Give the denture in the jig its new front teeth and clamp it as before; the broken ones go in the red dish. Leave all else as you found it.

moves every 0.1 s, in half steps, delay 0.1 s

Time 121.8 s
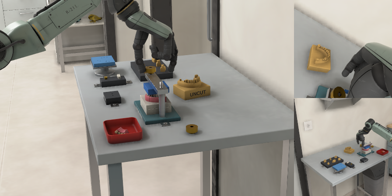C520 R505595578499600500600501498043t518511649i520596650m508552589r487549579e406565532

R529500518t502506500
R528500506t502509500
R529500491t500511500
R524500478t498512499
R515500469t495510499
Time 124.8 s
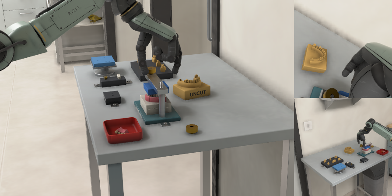C520 R506596576499600500600501498043t513512648i520596650m508552589r487549579e406566531

R506500529t506503501
R514500525t507506501
R522500518t507509501
R528500506t505511500
R530498492t502512500
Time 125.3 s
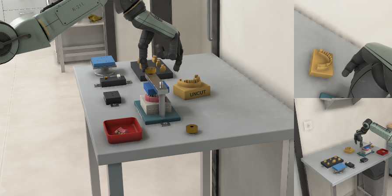C520 R509596581499600500600501498044t523510649i520596650m508552589r487549579e409562534

R525498479t499511499
R517500470t496510499
R504500464t493506499
R495502462t491500500
R485504469t489494500
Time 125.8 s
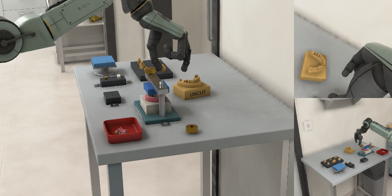C520 R513595574499600501600501497026t523529647i520596650m508552589r487549579e410562531

R475506480t490490501
R471506492t493488501
R474504506t497487501
R480502518t500489500
R488500523t503493500
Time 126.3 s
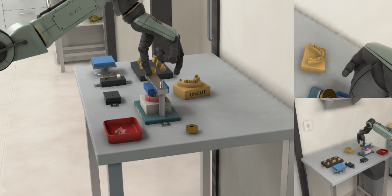C520 R507596574499600500600501498040t513515648i520596650m508552589r487549579e406566530

R493500520t505496500
Rt506500501
Rt505503501
Rt505505501
R502500501t505506500
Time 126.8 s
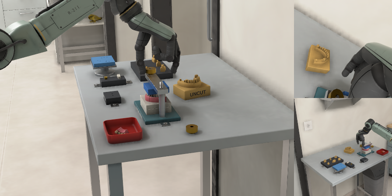C520 R506596576499600500600501498044t518511649i520596650m508552589r487549579e405566531

R505500511t504507500
R509500521t504508500
R517498525t504509500
R524500518t504511500
R528500503t501512500
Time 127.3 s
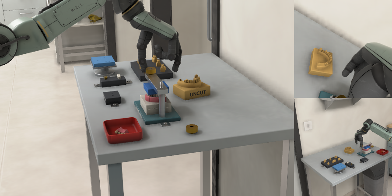C520 R508596581499600500600501498042t523512649i520596650m508552589r487549579e408562534

R527500490t499511499
R521500481t497508499
R514500471t495505499
R503500465t493501500
R494502464t492496500
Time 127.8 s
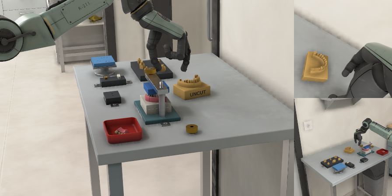C520 R513595576500600501600501497027t525528648i520596650m508552589r487549579e411561532

R484504471t492492500
R475506480t493489501
R472506495t496487501
R474502508t499488501
R480502518t501491500
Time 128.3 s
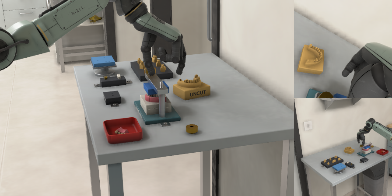C520 R508596573499600500600501498038t515517648i520596650m508552589r487549579e406566529

R485502524t504498501i500499500
R479500522500488500500t506501501i500495500
R469498512500474500500t505502501i500492500
R469498502500466500500t503501500i500495500
R477498498500464500500i500494500
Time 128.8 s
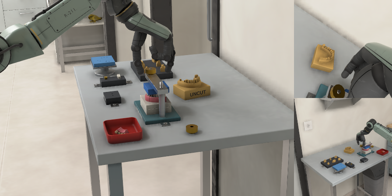C520 R501596577500600500598500518037t519514649i520589650m508552589r487549579e402569528

R488500499502454501500t501504499i500496499
R497502500502438501500t500501500i499498500
R500502500502428501500t500503500i500498500
R501500498502426501500t500505500
R501498498500428500500t500509500
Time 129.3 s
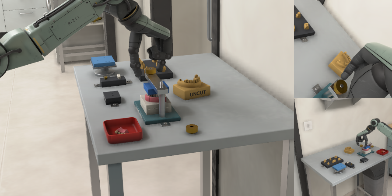C520 R500596577500600500574500567032t519518649i520586650m508552589r487549579e406568522

R500500500502428501500t500506500
R500498500502426501500t500505500i500497500
R501500498500426503500t500506500i500494500
R501500498500430503500t500509500i500494500
R500498500502456501500t500511500i501494500
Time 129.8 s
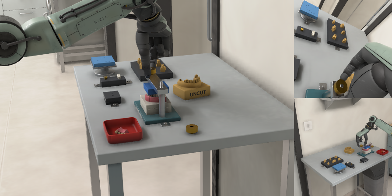C520 R500596577500600500510500600017t520530649i520580650m508552589r487549579e421556521

Rt500502500i500495499
Rt500506498i501489497m500500498r500500498
Rt501511496i502483495m500500496r500500496
R501498498500500500500t501515496i503480494
R500498497m500500496r500500497
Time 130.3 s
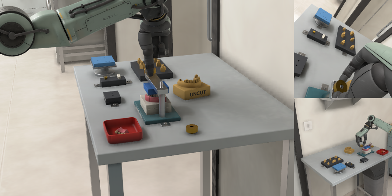C520 R500596577499600500507500600010t520535647i521576650m508552586r487549576e422554521

Rt501514496m500500496r500500497
Rm500500496r500500497
R500498497500506500500i503481494m500500496r500500497
R500498497500532500500m500500496r500501497
R500498497499562502500
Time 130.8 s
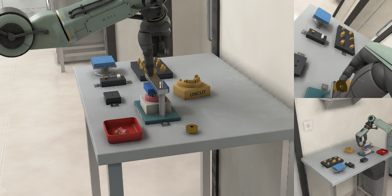C520 R500596577499600500517500598010t519535647i521576650m508552580r487549571e420557520

R500498497498574499500t503514496m500501497r500501497
R501498496498576499500
R501498496500574500500
R501500496498574499500m500501499r500502498
R500498497498574499500
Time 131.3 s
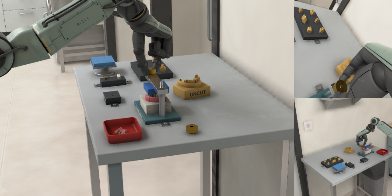C520 R500596577499600500577501564011t519535647i521576650m508554577r487550568e406568522

R500498497498574499500
R499498494498576499500
R499498494498576499500
R498498496498574499500t507514497
R498498496498576499500
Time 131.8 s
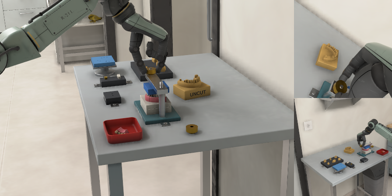C520 R500596577499600502600501494011t514535647i522576650m508554576r487552567e401569530

R498498496497578500500t510515497
R496498495497556500500
R498498503498524499500i502485495
hold
R500498507t510516496
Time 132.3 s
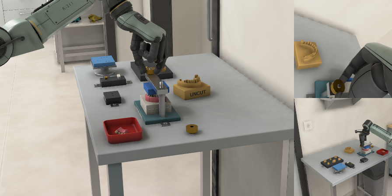C520 R500596576499600501593501462010t515535648i521574649m508554576r487552567e403565536

R500500500500500500500
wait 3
Rt511516496i502486496
Rt506508498i501493498
Rt499500500i500499500
R502500504t500499500i500501500
hold
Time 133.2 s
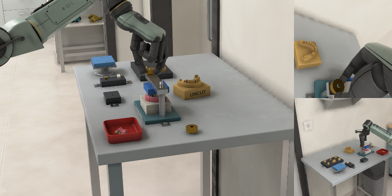C520 R500596575499600501593501463011t516534648i521575650m508554576r487552567e403565536

Rt502499500i500501500
hold
Rt502495500i499505500m500500501r500500501
Rt503492500i498511500m500501504r500498505
R500500500t504491500m500498508r500498506
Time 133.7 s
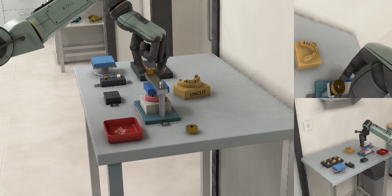C520 R500596576499600501593501463023t518527648i520583650m508554579r487551570e403565536

Rt502496500i499506500m500496507r500499506
Rt501500501i500501500m500499507r500499507
Rm500500506r500499506
R499496502m500501504
R499488504m500500503r500499502
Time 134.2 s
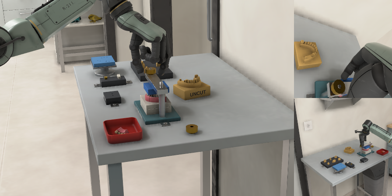C520 R500596576499600501593501462025t519525649i520587650m508552588r487549579e403565536

R499480504
R499478502500502500500
R504476491500496500500
R514472473500484500500
R525474449500476500500
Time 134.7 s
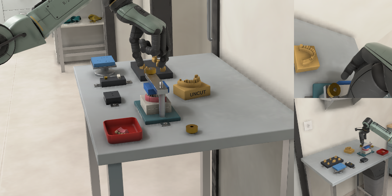C520 R502588573500600501595501470025t519525649i520587650m508552590r487548580e405564535

R534478429500470500500
R538482417500466500500
R542488412500464500500
R542498412500464500500
R543508410501464498500
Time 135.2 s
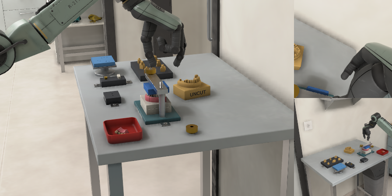C520 R513586549499600500600501503025t519525649i520587650m508552590r487548580e410566520

R542522412501466498500
R541538413500468500500
R535554424500470500500
R530572438501474498500
R520578455501482498500
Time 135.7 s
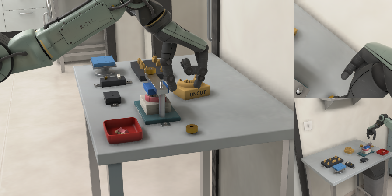C520 R523600528499600500595500531025t519525649i520587650m508552590r487548580e414566506

R512576474500492500500
R505562489498498499500
R500546497
R498526499
R500510500
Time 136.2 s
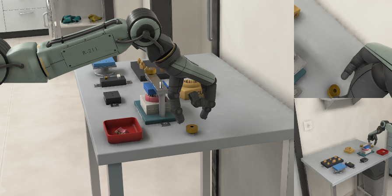C520 R524613526500600500594500533025t519525649i520587650m508552590r487548580e412567503

hold
hold
hold
R497512500
R496526499t500502500
R496528499501498498500t500506500i500496500
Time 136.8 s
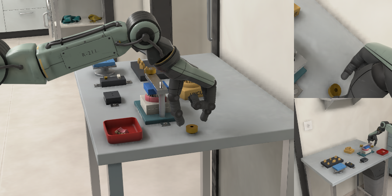C520 R523616526500600500594500533025t519526649i520587650m508552590r487548580e411568503

R498520499t500509500i501492501
R498512499500500500500t500505500i501490501
Rt500505500i500496500
R500500500t500504500i500497500
Rt500504499i501494498m500500499
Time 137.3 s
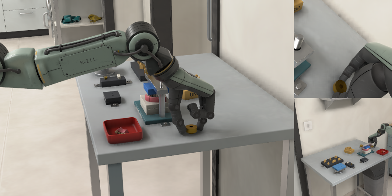C520 R523618526500600500594500533013t520533649i520579651m508552590r487548580e411569503

Rt501508498i502487497m500500497r500500497
Rt501513496i503483495m500499496r500500496
Rt501515496m500500496
Rt502516496m500500496r500500496
R500496500i502485496m500500496
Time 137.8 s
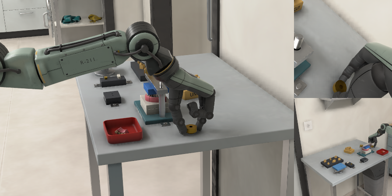C520 R523618526500600500594500533010t519534649i521576650m508552585r487548576e411569503

R499476502500498500500m500500496r500500497
R496454505500494500500m500500496r500501497
R492436511500482500500
R484428518500470500500t502513497i501488497m500500496r500501497
R481432523500464500500t502511497i501490497r500501497
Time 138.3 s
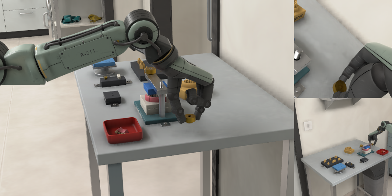C520 R522608527501600500591499542010t519534649i521576650m508552580r487549571e412567503

R478444526502462501500t502510498i501491498m500501497
R477454528500462503500t502508498i501493498r500501498
R477460528499462502500t502507498m500502499r499502499
R479464529502462501500t501506498i500494498m500501501r499501500
R476470530502464501500i501493498r500500501
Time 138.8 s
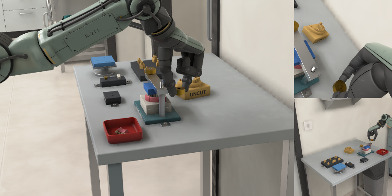C520 R515593536501600500568499574012t520534648i521576650m509554576r486551568e417564503

R476474530502464501500t501511497i501490497
R476478530502464501500t501515497i502485496
R477482528499464502500t501516496
R477486528499464502500t502516496m500500499r500501499
R480492525502468501500
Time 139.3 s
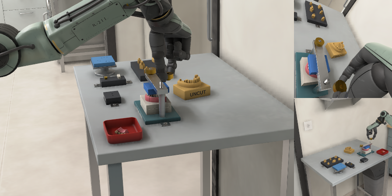C520 R508587543501600500538500592011t519535648i521576650m509554577r487551568e421559505

R483502520502474501500t502514497
R489508515500482500500
R493514510500490500500t502513497i502487496
R496512505t502512497i502488497
Rt502510497i502490497
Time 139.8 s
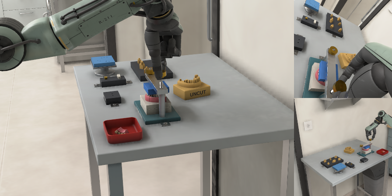C520 R506590547501600500524500597011t520534649i521576650m509554576r486552567e422559506

Rt501509498i501491498
Rt501508498i501492498
Rt501511497i501489497
R501504498
R504510498i501490497
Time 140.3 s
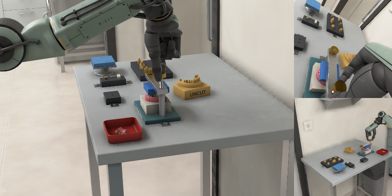C520 R506590547501600500524500597011t520534648i521576650m509554576r486552567e422559506

R503514500i501489497
R500514500t501512497i502488496
R500516500t501514497i502485496
R500516500501506498500t502515496
R500510500501534498500
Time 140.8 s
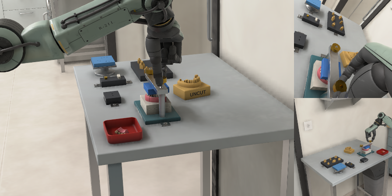C520 R506594547501600501526499597011t520535648i521576650m509554576r486552567e421560506

R500502497500564500500
R500500497500576500500t502512497i502488496
R501500498500576500500t502510498i502489497
R501500498498576499500t501509498i501490497
R500500497498576499500t501511498i501488497
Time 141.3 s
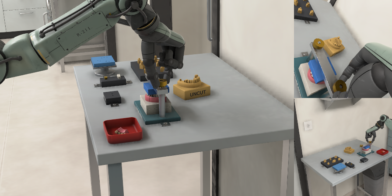C520 R506595547501600500581499559012t520534649i521576650m509554576r486552567e407571509

R500500497500574500500t501513497i502487497
R501500496500572500500i502487496
R501500496497572500500t501512497
R500500497497574500500t500510497i501490497
R500500497497574500500t500509498i501491498
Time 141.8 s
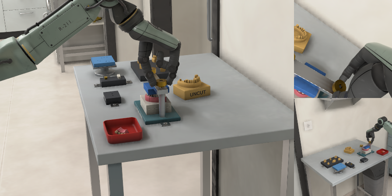C520 R506595546500600500600500499011t521534649i521576650m509554576r486552567e402573517

R501500496497574500500t500512497i501489497
R501500496497576500500t501515496i502486496
R500500497498572499500t501515496i502488496
R500498497498546499500t501514497i502489497
R500498497497516500500
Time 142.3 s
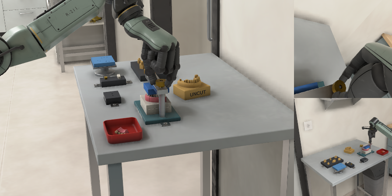C520 R506595546500600499577499437012t520533649i521575650m509554576r486552567e407566527

Rt501515496i501488496
hold
R500498500t501514496i501489497
hold
R500498497
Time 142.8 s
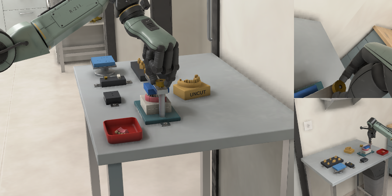C520 R506595546500600498575499434012t520534649i521575650m509554576r486552567e407566527

hold
Rt501512497i501490497
R501500496t500505499i500496499
R502500494502500501500t500499500i500501500
hold
Ri500501500
Rt500501500i500502500
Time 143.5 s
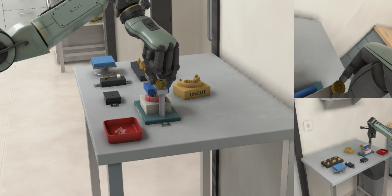C520 R506595546500600499575499434015t520531649i521576650m509554576r486552567e408566527

Rt499499500i499503500
Rt499496499i499507500m500500502r500499502
Rt499492499i499510500m500499506r500498506
Rt499489499i499511500m500500507r500499506
Rt500489500i500511500m499500507r500499507
Ri500509500m499500507r500499506
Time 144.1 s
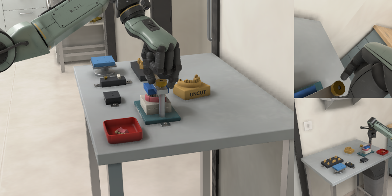C520 R506595545500600499575500434031t519521648i519589650m509553582r487550573e408566527

Rt500497501m500499506r500498505
Rm500499504r500499503
hold
R502500501500492500500
R504500501500482500500
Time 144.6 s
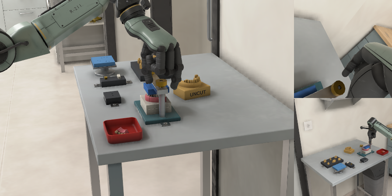C520 R506595546500600499577500436039t519516649i520596650m508552589r487549579e407566526

R504500501501472498500
R506500499501466498500
R506500499500464500500
R507500500500464500500
R507502500500462500500
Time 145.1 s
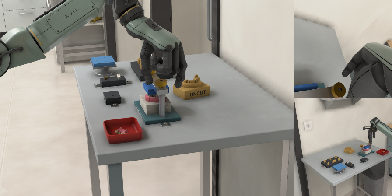C520 R508595546500600499593499463038t519516649i520596650m508552589r487549579e405569522

R508500499501462498500
R518498506503476500500
R531500515502492501500
R535500516
R532500511t502505500
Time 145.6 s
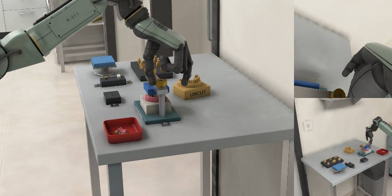C520 R513595548500600499598500481046t519509649i520596650m508552589r487549579e408567521

R528500498t501510499
R526500484t500512499
R519500474t497513499
R509502467t495509499
R500502463t490510499
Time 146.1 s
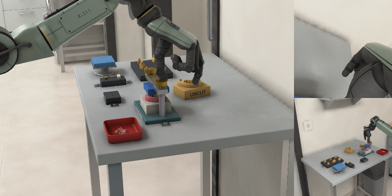C520 R519595547500600500598500481041t530514649i520596650m508552589r487549579e411565520

R491502459t485509499
R481502461t481503500
R472504477t485493501
R472502502t492492501
R477500515t502493501
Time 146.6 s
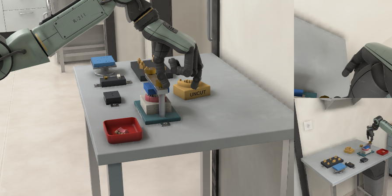C520 R515595539500600500598500480031t514523648i520596650m508552589r487549579e407569517

R485502524t506495501
R495502528
R503500530t507498500
R512498528t509501500
R521500525t510504500
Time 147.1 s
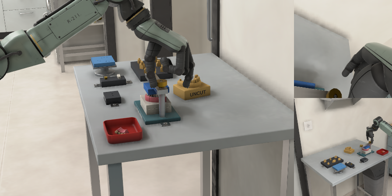C520 R512595546500600499598500481045t515510648i520596650m508552589r487549579e407569520

R528500515t509508500
R530498499t505511500
R526498484t502511500
R518498476t499510500
R510500470
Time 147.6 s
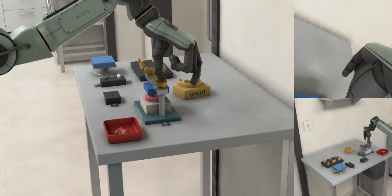C520 R518595548500600499598500481038t529516649i520596650m508552589r487549579e411565520

R500500463t491504500
R490502463t488499500
R480504473t488494501
R472504487t489490501
R472504502t493488500
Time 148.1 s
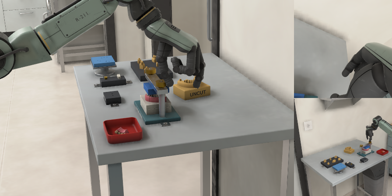C520 R517595540500600500598500480028t520527648i520596650m508552589r487549579e408568517

R476502512t496488500
R485502521t499491500
R493500527t502495500
R503500527t504498500
R511500525t505501500
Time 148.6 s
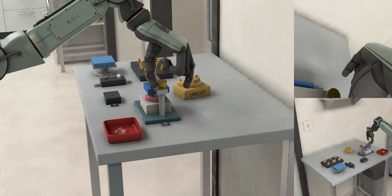C520 R512596545500600499598500481044t513511648i520596650m508552589r487549579e406569519

R519500521t506504501
R525498513t507507501
R528498498t506510501
R528500486t503513500
R519500474t500514500
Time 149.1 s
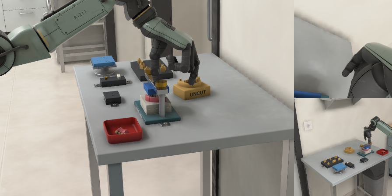C520 R517596549500600499598500481047t524508649i520596650m508552589r487549579e411565521

R512500467t496513499
R500502463t493510499
R491502459t486507499
R480502466t485498500
R472504484t487492500
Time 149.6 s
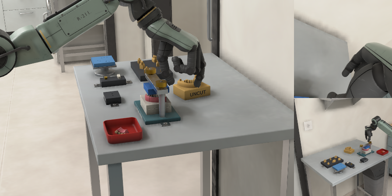C520 R517595540500600500598500480027t520528647i520596650m508552589r487549579e410567517

R472504502t493490500
R479500512t500493501
R488502521t503494501
R494500525t505497501
R498500520t507498501
